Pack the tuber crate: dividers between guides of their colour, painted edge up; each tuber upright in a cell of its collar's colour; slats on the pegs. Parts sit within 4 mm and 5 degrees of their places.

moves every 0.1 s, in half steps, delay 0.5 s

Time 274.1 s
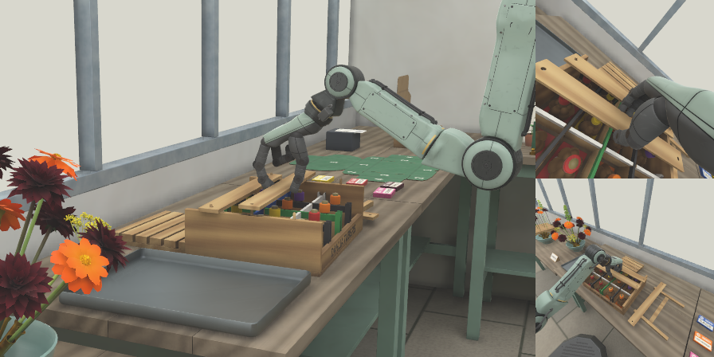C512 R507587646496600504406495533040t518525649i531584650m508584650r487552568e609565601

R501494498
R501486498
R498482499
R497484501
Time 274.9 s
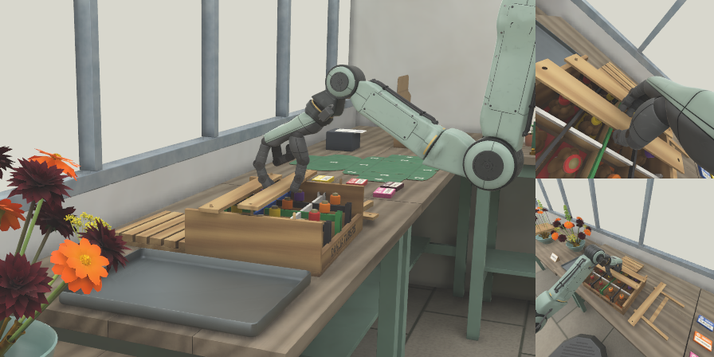C512 R508585646496600504406495533040t519525649i531584650m508584650r487552568e609564601

hold
R500504500501500498500
R500510500
R500512500
R500510500
R500506500
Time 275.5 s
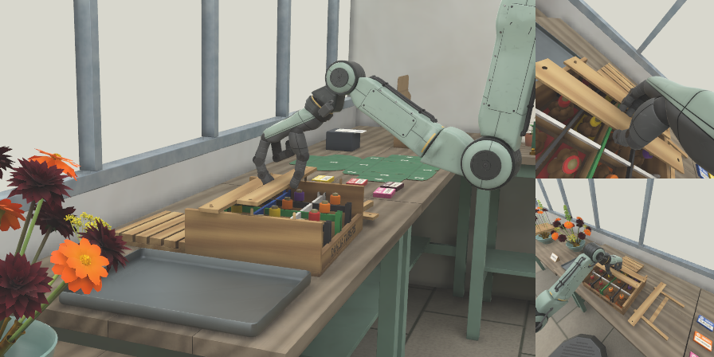C512 R508584646496600504406495533040t519525649i531584650m508584650r487552568e608564602

R500506500
R500506500
R500506500
hold
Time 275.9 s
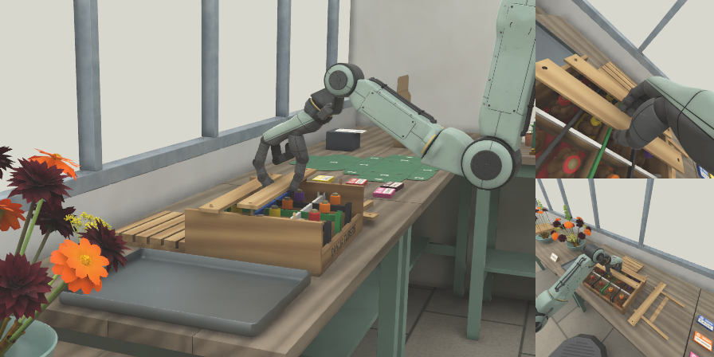C512 R508586646497600504406496533040t519525649i531584650m508584650r487552568e609564601

hold
R500494500
R500484500
R500484500
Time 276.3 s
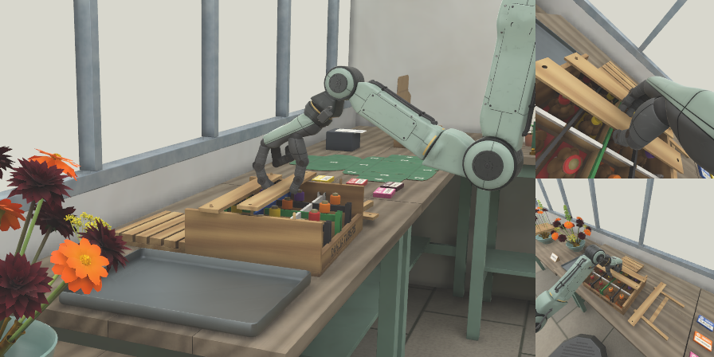C512 R507587646497600504406496533040t519525648i531584650m508584650r487552568e609564601

hold
hold
hold
R500506500502500501500
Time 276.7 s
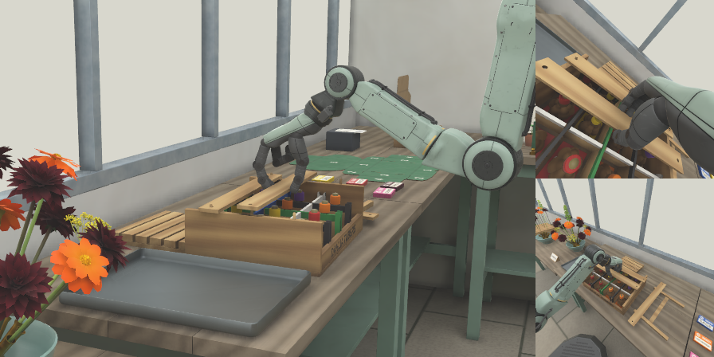C512 R507585646497600504406496533040t519525648i531584650m508584650r487552568e609564602

R500512500503500499500
R500512500
R500508500
R500506500
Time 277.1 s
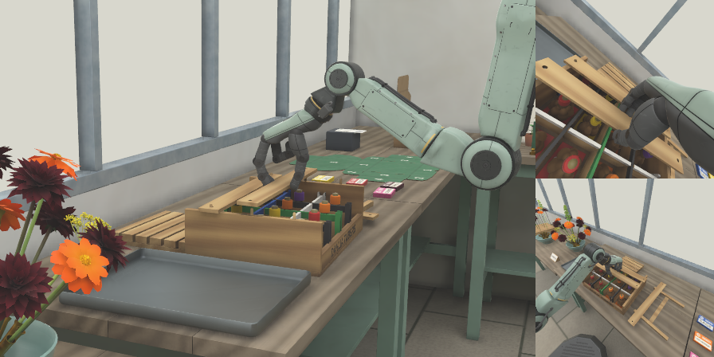C512 R508584646497600504406496533040t519525648i531584650m508584650r487552568e608564602

hold
R500504500
hold
hold
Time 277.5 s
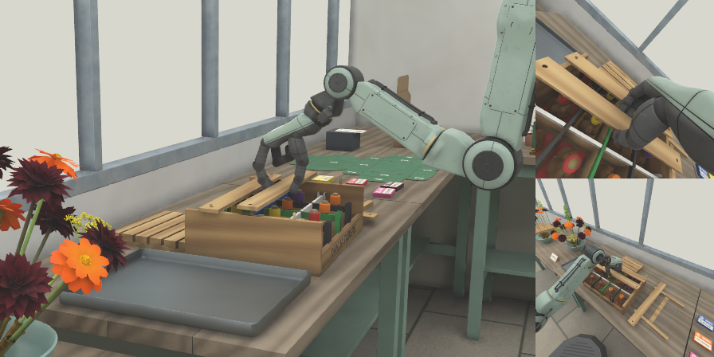C512 R508587646497600505406496533040t519525648i531584650m508584650r487552568e609565601

R500492500
R500484500
R500486500
hold
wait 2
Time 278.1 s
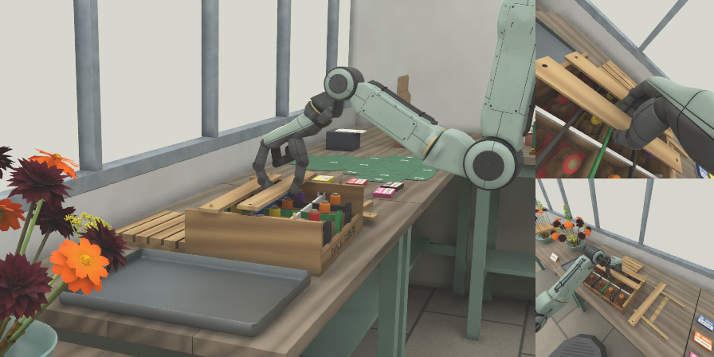C512 R508586646497600505406496533040t520525648i531584650m508584650r487552568e609565601

R500504500
R498510499500498500500
R501510498
R501508498
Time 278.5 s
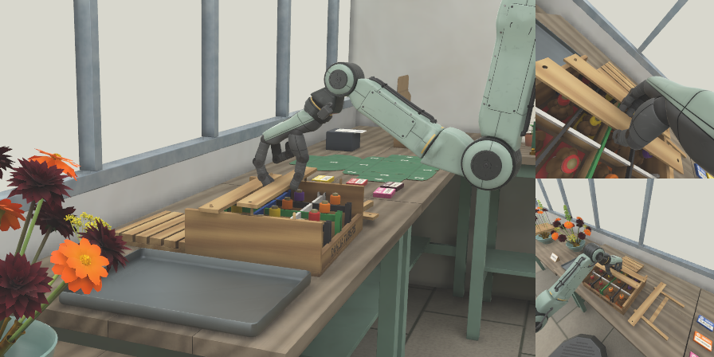C512 R508585646497600505406496533040t520525648i531584650m508584650r487552568e609564602

R500506500
R500504500
hold
Rt502511498m500496499
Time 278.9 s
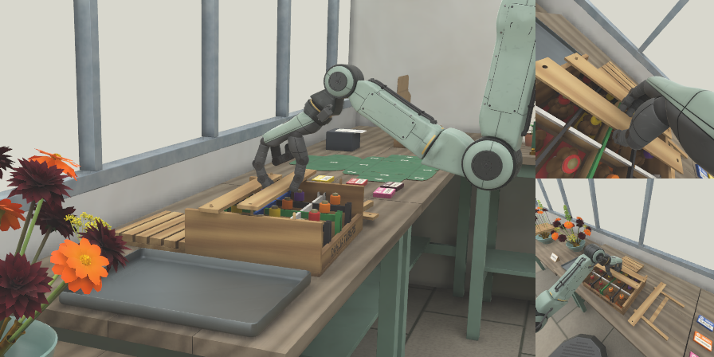C512 R508586646497600505406496532040t520525648i531584650m508584650r487552568e609565601

hold
R500504500
hold
R500498500
R500492500
R501494503
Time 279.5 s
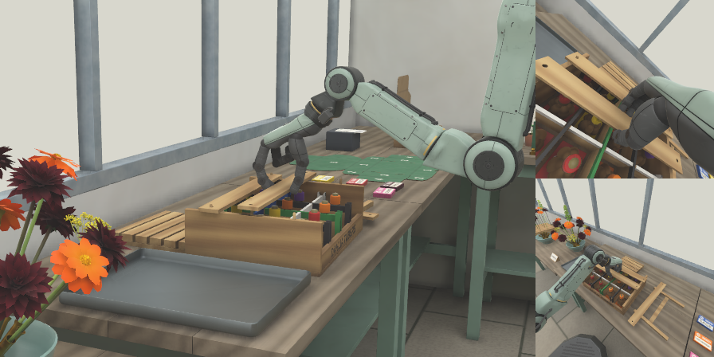C512 R508587646497600505406495532040t520525648i531584650m508584650r487552568e609565601

R500496504499498497500
R501498503
hold
hold
hold
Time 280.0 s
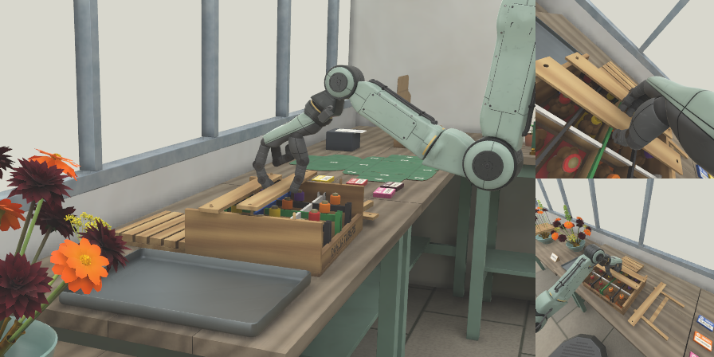C512 R508586646497600505406496532040t520525648i531584650m508584650r487552568e609565601

R502500501499500502500
R502500501499498502500
R502502501
hold
R500502500
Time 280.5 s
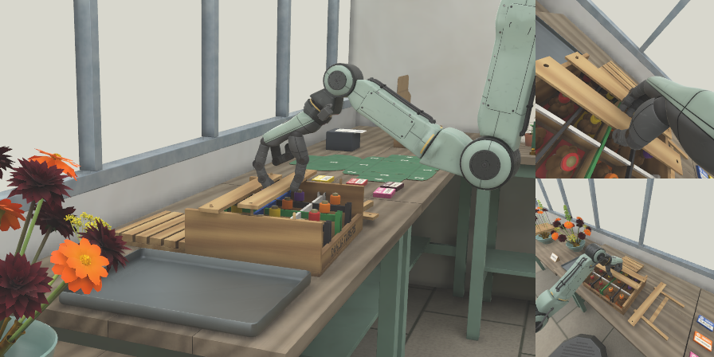C512 R508586647498600505405497532040t520526648i531584650m508584650r487552568e608564602

R500504500
R500504500
R500504500
Rt500510498i499495499
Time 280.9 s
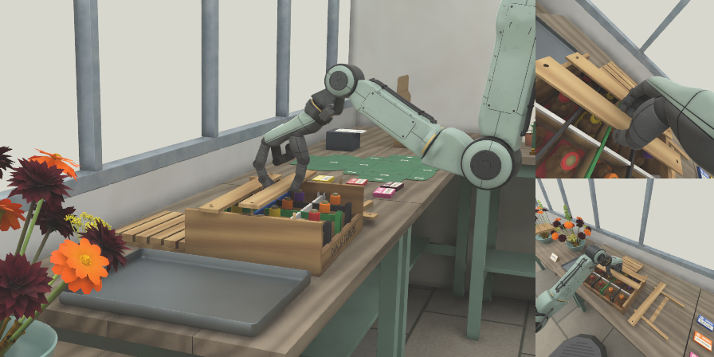C512 R508586647498600504405496531040t520525648i531584650m508584650r487552568e609564602

hold
hold
R500504500
R500510500
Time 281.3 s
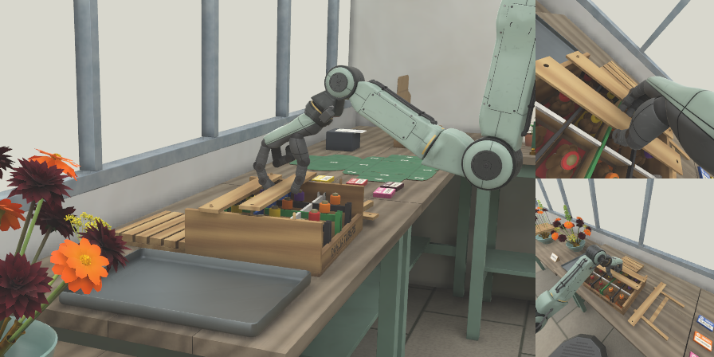C512 R508587647498600504405496531040t520526648i531584650m508584650r487552568e609564602

R500512500
R500510500
R500506500
R500504500
hold
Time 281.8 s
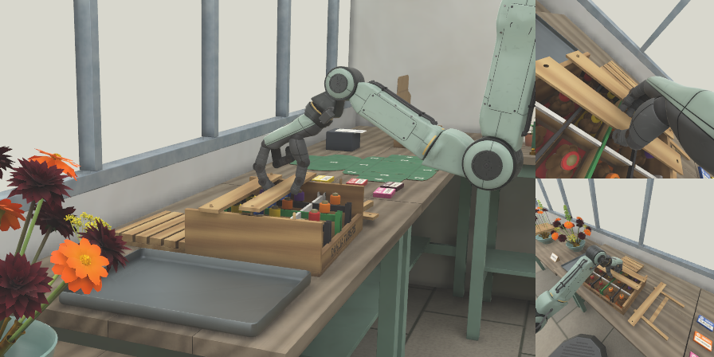C512 R508588647498600504405496531040t520525648i531584650m508584650r487552568e609565601

hold
hold
R502502501t500505500i500498500m500498500
Rt500501500i500499500m500499500
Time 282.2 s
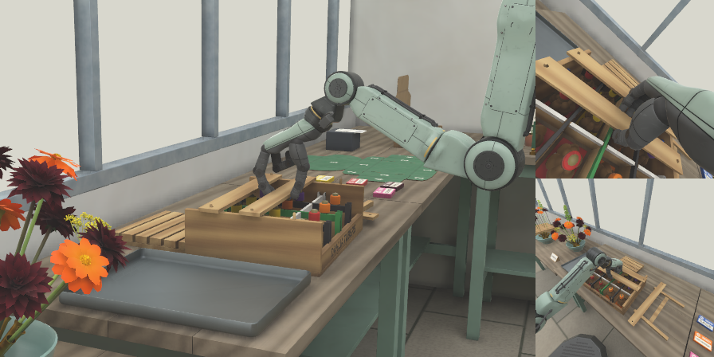C512 R508590647498600504405496531040t520525648i531584650m508584650r487552568e610565601

Rt500499500i500501500m500501500
R500502500
Rt500499500i500501500m500501500
Rt500499500i500501500m500501500
R501496498t500495500i500505500m500505500r500500501
R500490500t500495500i500506500m500507500r500498505
R501474507500504500500t500497500r500499506
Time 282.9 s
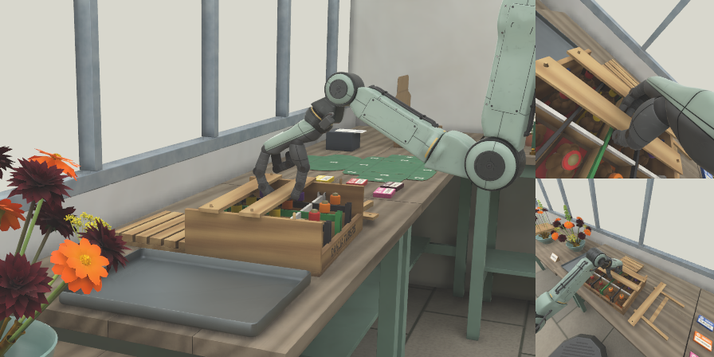C512 R508590647498600504405496531043t520524648i531586650m508585650r487552568e610565601

R503460515500512500500r500499506
R507462531500522500500r500499506
R509474543499532502500r500498505
R512486551499538502500r500498504
R512494551500538500500
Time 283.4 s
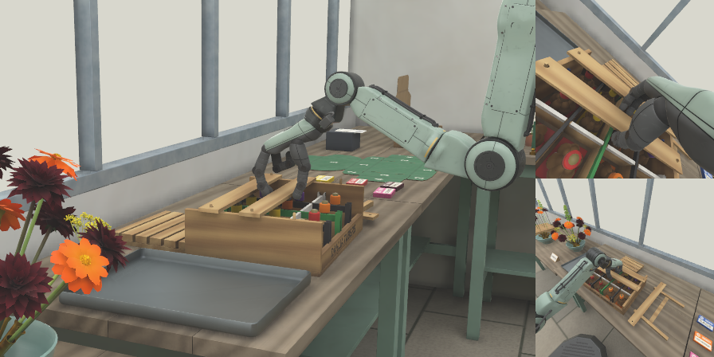C512 R508589647498600504405497531053t520519649i531591650m508591650r487551571e609565601

R510498550500536500500
R510500550500536500500
R512502551501538498500
R512500551503538499500
